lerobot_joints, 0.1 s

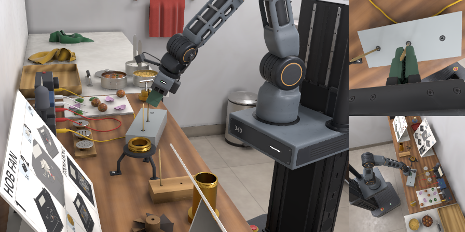R joints 15 10 126 151 -23 52, 462 -142 116, 34 -29 -90, -66 -75 -1, 3. Torso joints 484. Base. Camera 1089 912 576, -52 -77 -38, -84 55 3
{"j1.pos": 14.7, "j2.pos": 9.7, "j3.pos": 126.1, "j4.pos": 150.6, "j5.pos": -22.7, "j6.pos": 52.0, "grip.pos": 3, "t1.pos": 484.2, "forward.pos": 0.0, "left.pos": 0.0, "turn_left.pos": 0.0}

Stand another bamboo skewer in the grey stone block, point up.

{"j1.pos": 14.8, "j2.pos": 12.0, "j3.pos": 127.0, "j4.pos": 146.4, "j5.pos": -20.0, "j6.pos": 56.5, "grip.pos": 0, "t1.pos": 484.2, "forward.pos": 0.0, "left.pos": 0.0, "turn_left.pos": 0.0}
